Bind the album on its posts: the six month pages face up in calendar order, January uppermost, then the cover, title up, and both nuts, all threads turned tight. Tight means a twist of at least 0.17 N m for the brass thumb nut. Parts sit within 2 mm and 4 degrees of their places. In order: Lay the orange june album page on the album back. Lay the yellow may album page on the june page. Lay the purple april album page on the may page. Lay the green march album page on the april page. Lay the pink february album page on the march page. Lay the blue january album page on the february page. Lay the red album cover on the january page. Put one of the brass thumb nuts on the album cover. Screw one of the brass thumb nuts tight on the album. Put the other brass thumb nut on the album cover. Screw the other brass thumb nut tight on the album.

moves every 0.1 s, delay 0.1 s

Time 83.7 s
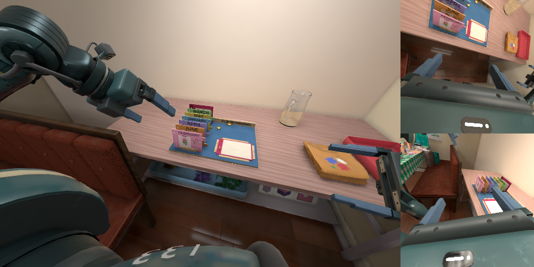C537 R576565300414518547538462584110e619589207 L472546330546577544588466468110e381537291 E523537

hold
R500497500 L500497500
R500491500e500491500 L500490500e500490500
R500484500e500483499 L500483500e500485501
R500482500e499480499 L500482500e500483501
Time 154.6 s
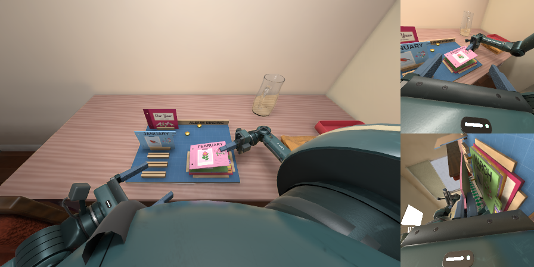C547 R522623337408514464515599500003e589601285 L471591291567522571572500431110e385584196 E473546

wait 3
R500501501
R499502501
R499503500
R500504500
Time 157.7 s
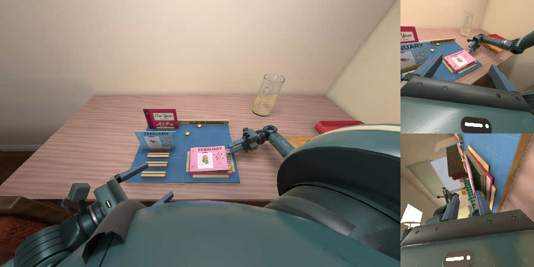C547 R534625342408515465515599503038e591598289 L471591291567522571572500431110e385584196 E473546

R495478504516499501500
R486480503518499501492
R480484503519499501492
R477486504519499502495
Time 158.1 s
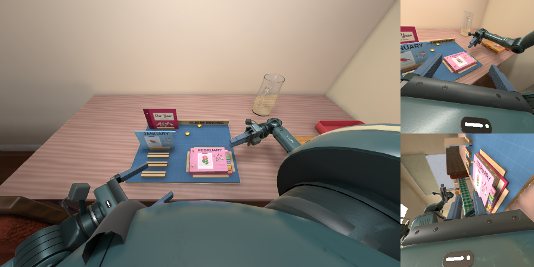C547 R531616343408521467513596526022e593597288 L471591291567522571572500431110e385584196 E473546

R476486504519498502500
R476486504518498502500
R476486504519499502500
R476487505519499502500
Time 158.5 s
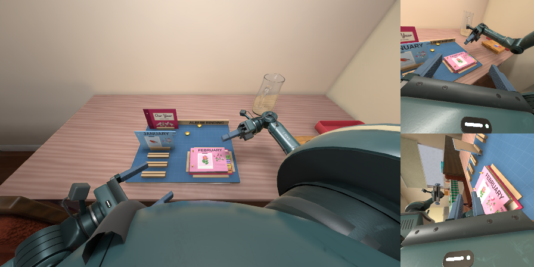C547 R521610345408527472509585552020e590599289 L471591291567522571572500431110e385584196 E473546

R476489505519499501500
R475492505519499501500
R474498505519499502500e485508502
R473503505518499502500e483510501
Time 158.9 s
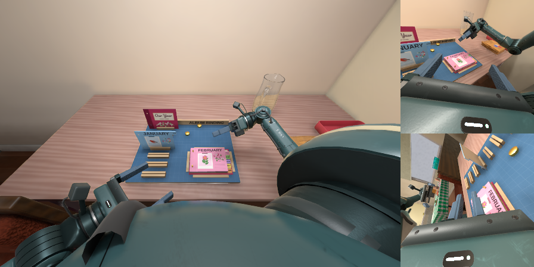C547 R512607347408532478507570571020e587600290 L471591291567522571572500431110e385584196 E473546

R473506505518499501500
R473506506519499501500
R473506506519499502500
R472507506519499502500
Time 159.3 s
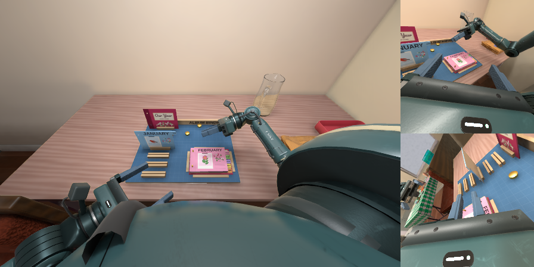C547 R500608349407535485504548588020e581604291 L471590291567522571572500431110e385584196 E473546

R472507506519499501500
R472506506519499501500
R473506506518499502500
R474507505517499502500
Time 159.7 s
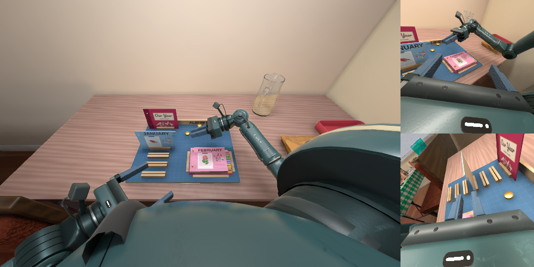C547 R488611352407535493501522598020e574606291 L471590291567522571572500431110e385584196 E473546

R477506504514499501500
R481504503510499500500
R487504501e488503499
R492503500e492503498
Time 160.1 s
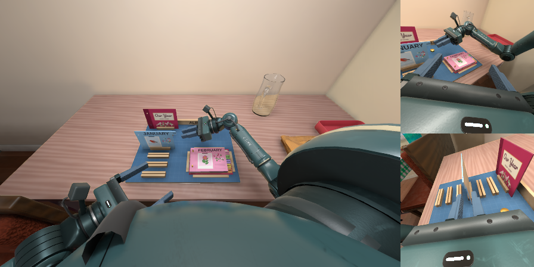C547 R478613353406535498499501600020e568608292 L471590291567522571572500431110e385584196 E473546

hold
hold
hold
hold
R496502500
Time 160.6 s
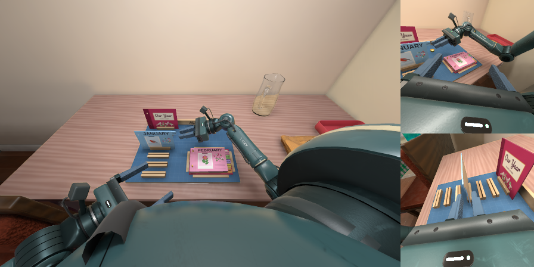C547 R476614353406535499499500600020e566609291 L471590291567522571572500431110e385584196 E473546

R491503499
R484505499
R479507499
R475509499
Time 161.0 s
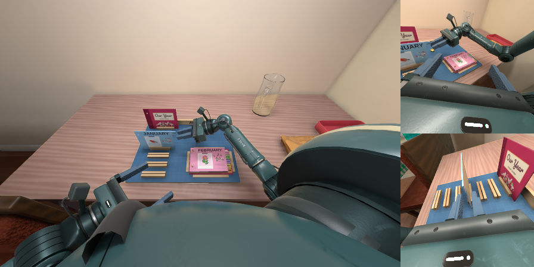C547 R472615353406535499499500600020e563609292 L471590291567522571572500431110e385584196 E473546

R474509500
R479508500
R485506500
hold
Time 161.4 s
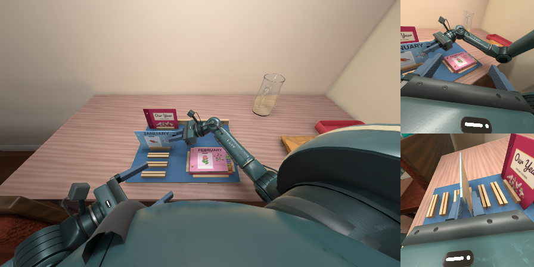C547 R462619353406535498499500600020e556609293 L471590291567522571572500431110e385584196 E473546

R498501500
hold
R500500500500500500492
hold
R500500500500500500492
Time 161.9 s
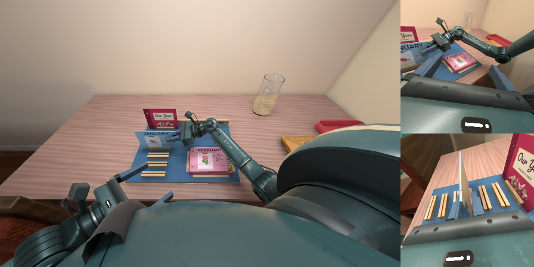C547 R460620353406535499499500600020e555609293 L471590291567522571572500431110e385584196 E473546

R500500500500500500495
hold
R500500500500500500497
hold
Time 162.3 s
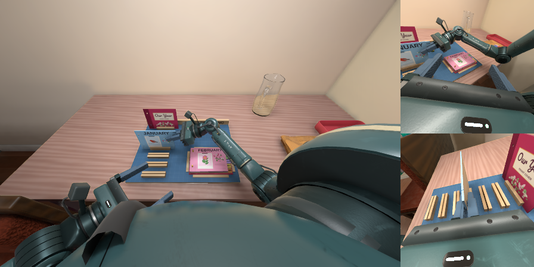C547 R460620353406535499499500600003e555609293 L471590291567522571572500431110e385584196 E473546

hold
hold
hold
R501495500
R502489500
